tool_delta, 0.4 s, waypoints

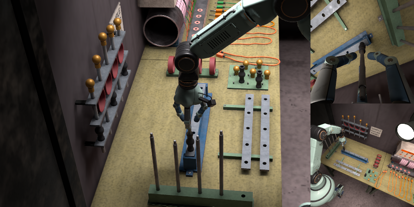R 21 1118 1291, -1 100 1, -94 -1 -34, 31, tips 0 -24 147, 20 12 147, -20 11 146. Base. Camera 1319, -5 63 78, 100 8 0

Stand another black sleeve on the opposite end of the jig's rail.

R500500479500500500511t500495500i505503500m495503500 B500500500
